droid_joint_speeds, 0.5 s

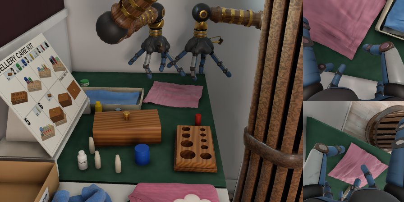R joints 57 41 -106 114 39 -98 -60, 495 -104 78, 0 0 -100, -52 85 0, 80, tips 0 -49 179, 146 0 157, 0 50 179, -146 0 157. L joints 32 48 -90 91 48 -90 -6, 632 43 77, 1 0 -100, -42 91 0, 84, tips 0 52 179, 146 0 158, 0 -52 178, -146 0 157. Torso joints 505. Base. Camera -606 882 652, 75 -49 -44, -55 -83 -1

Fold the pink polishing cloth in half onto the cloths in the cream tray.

[-0.03, -0.08, -0.11, 0.10, -0.10, -0.06, 0.18, 0.59, 0.000, 0.000, 0.000, 0.000, 0.000, 0.000, 0.000, 0.000, 0.000, 0.000, 0.000, 0.000, 0.20, -0.06, -0.08, 0.18, -0.05, -0.08, 0.10, 0.57, 0.000, 0.000, 0.000, 0.000, 0.000, 0.000, 0.000, 0.000, 0.000, 0.000, 0.000, 0.000, 0.000, 0.000, 0.000, 0.000]
